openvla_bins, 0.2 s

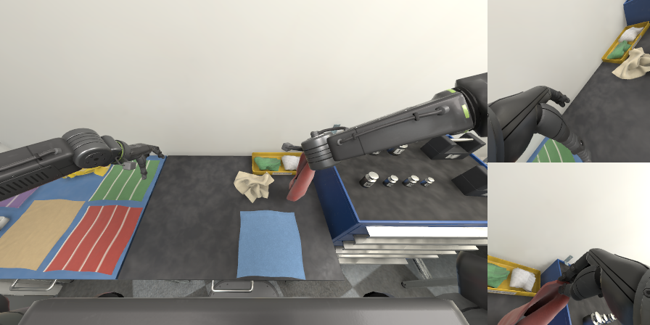R 229 -39 547, 15 40 90, 47 -83 29, 0, tips 13 30 105, 22 40 105, 7 41 106, -9 36 47, -18 35 43. L -312 11 558, 0 64 77, -27 74 -61, 81, tips 13 8 103, 20 -87 105, 5 -87 105, -8 -34 56, -17 -33 50. Base. Head 0 50. Camera 1527, 0 -64 -77

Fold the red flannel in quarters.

117 130 125 129 123 122 0 128 128 128 128 128 128 128 128 128 128 128 128 128 128 128 124 132 131 133 137 134 193 128 123 128 128 135 128 128 134 128 128 128 128 128 128 128 128 128 128 128 128
